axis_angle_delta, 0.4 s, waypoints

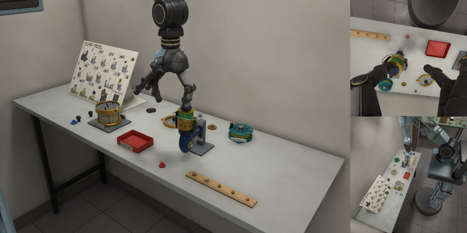R 505 -228 223, 0 0 -100, -9 100 0, 85, tips 0 -58 176, 30 124 157, 0 50 178, -30 123 158. Base. Camera -221 -830 619, 70 56 -44, 63 -78 0

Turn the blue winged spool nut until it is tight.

position: 1.8 2.7 -0.1; rotation: 0.78 0.44 -0.44 0.2; gripper: 7.9; thumb: 0.0 0.5 0.0; middle: 0.0 0.0 0.0; ring: 0.0 0.2 -0.1
base: 0.0 0.0 0.0
